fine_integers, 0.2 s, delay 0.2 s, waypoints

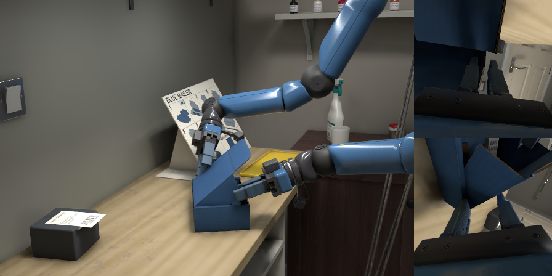R 566 -103 100, 9 81 -58, -33 57 75, 48. L 464 80 94, 94 12 -33, -12 99 2, 20. Base. Camera 425 1293 541, 9 -97 -25, -100 -8 -3
56610,-10347,10020,-3805,25746,13061,4834,46407,7990,9397,-1020,19049,989,2000,0,0,0

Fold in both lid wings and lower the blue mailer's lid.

56408,-10008,8155,-3770,25868,12942,5001,42887,10435,11759,-932,20121,350,2000,-33,-15,4
